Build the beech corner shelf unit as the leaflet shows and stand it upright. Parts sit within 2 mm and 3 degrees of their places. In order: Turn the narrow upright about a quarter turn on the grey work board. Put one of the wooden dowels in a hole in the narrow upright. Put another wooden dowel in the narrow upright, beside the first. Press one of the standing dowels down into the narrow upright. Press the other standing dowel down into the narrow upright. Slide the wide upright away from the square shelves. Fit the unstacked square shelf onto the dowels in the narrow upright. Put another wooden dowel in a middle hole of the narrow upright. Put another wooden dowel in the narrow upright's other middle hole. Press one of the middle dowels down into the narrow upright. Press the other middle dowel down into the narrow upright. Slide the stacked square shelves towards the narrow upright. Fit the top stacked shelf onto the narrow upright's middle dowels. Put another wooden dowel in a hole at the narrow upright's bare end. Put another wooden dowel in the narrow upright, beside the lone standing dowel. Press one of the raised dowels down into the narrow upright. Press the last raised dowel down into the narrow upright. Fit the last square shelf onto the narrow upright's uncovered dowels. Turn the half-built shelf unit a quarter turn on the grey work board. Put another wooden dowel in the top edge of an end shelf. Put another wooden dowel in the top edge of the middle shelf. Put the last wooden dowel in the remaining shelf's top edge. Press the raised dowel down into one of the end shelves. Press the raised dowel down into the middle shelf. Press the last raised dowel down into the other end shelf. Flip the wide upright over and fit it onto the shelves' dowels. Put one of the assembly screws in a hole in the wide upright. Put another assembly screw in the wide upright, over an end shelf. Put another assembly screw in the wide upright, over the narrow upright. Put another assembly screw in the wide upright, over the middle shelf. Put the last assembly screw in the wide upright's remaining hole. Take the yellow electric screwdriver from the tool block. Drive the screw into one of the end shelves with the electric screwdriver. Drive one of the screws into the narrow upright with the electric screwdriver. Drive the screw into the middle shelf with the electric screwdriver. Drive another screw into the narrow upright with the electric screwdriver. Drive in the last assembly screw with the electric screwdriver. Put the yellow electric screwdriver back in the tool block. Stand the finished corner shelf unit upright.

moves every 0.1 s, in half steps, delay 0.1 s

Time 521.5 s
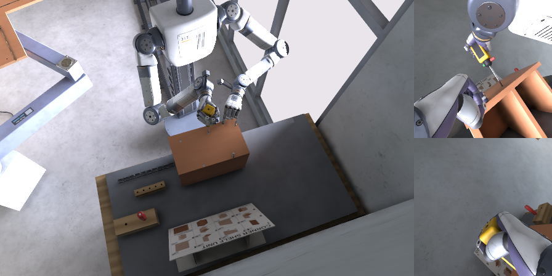C564 R511748388569491428428483433000t524550600i519549618m506530585r492526586l478538600e434811432 L521796414470561427514579560000t521456580i517449625m506456574r490460566l478462559e595794523

hold
R499516493
hold
R497518494
hold
hold
R499520493
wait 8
Li499500499
hold
hold
R500516494501504501500 L497482494
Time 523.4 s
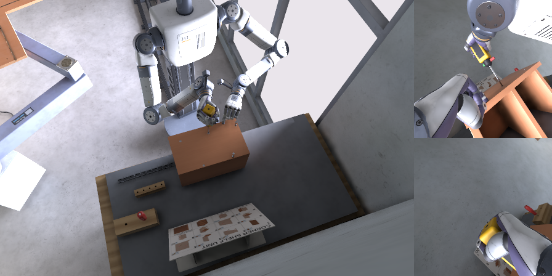C564 R511749388568491428427482433000t524550600i519549618m506530585r492526586l478538600e434811432 L521796414470561427514579560000t521456580i517449625m506456574r490460566l477462559e595794523

R501510496501498501500e493500498 L502456490503502500500
R501506499500496500500e490498496 L519442473501512499500i499499500
R503500503500494500500 L542452454500524500500i500499500
R503496503 L568470429500538500500i500499500
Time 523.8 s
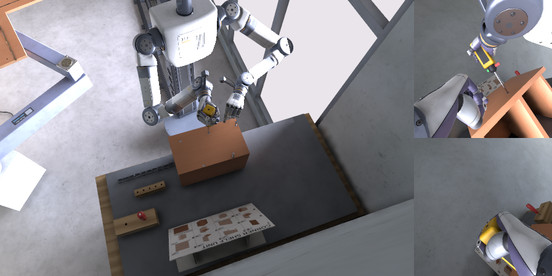C564 R511749389572492431431483430000t524550600i519549618m506530585r492526586l478538600e433811431 L524787409464562430520578559000t521456580i517453624m506456574r490460566l478462559e601783519

R501492501 L585490412500546500500i500499500
R500484500 L588508415500546500500i500499500e498424438
R499474501 L573524429500540500500i500499500e478466432
R500456497500508500500 L542542460500524500500i500499500e477502453
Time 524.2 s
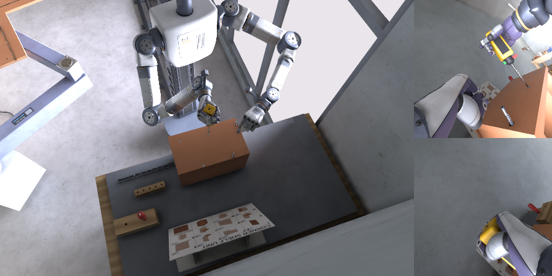C564 R512746389572492431431482430000t524550601i519549618m506530585r492526586l478538600e434810430 L540788392445562445537578550000t521456580i518454624m506456574r490460566l478462559e601767507

R503440489500516500500 L517548486500510500500i500499500e483520480
R533448460501514501500e561456474 L504546501
R569468428501508501500e550438460 L503534503i500499500
R589488402e546436461 L500522500
